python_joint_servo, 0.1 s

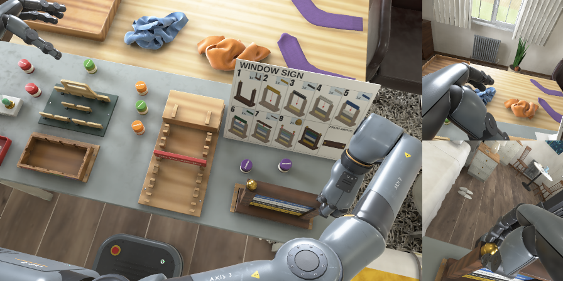R joints 70 88 -99 49 -69 109 -14, 396 -607 1079, -1 0 -100, -96 29 1, 17, tips 17 30 123, 25 63 124, 6 63 124, -14 42 57. L joints 47 57 -14 113 -119 75 -95, 577 79 1317, 24 -70 -67, -94 -35 3, 96, tips 17 13 122, 29 -106 123, 6 -107 125, -18 -107 121. Torso joints 777. Base. Camera 197 -344 1858, 35 8 -93, 21 -98 0
right.servo_j([1.227, 1.538, -1.731, 0.859, -1.201, 1.910, -0.240])
right.gripper.move(0.017)
right.move_thumb(0.017, 0.030, 0.123)
right.move_index(0.025, 0.063, 0.124)
right.move_middle(0.006, 0.063, 0.124)
right.move_ring(-0.014, 0.042, 0.057)
left.servo_j([0.822, 0.994, -0.238, 1.971, -2.071, 1.312, -1.666])
left.gripper.move(0.096)
left.move_thumb(0.017, 0.013, 0.122)
left.move_index(0.029, -0.106, 0.123)
left.move_middle(0.006, -0.107, 0.125)
left.move_ring(-0.018, -0.107, 0.121)
torso.move(0.777)
base.move(0.000, 0.000, 0.000)

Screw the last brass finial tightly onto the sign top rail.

right.servo_j([1.118, 1.520, -1.685, 0.715, -0.936, 1.932, 0.096])
right.gripper.move(0.002)
right.move_thumb(0.020, 0.049, 0.117)
right.move_index(0.024, 0.053, 0.121)
right.move_middle(0.006, 0.054, 0.120)
right.move_ring(-0.013, 0.042, 0.057)
left.servo_j([0.819, 0.996, -0.235, 1.972, -2.069, 1.311, -1.667])
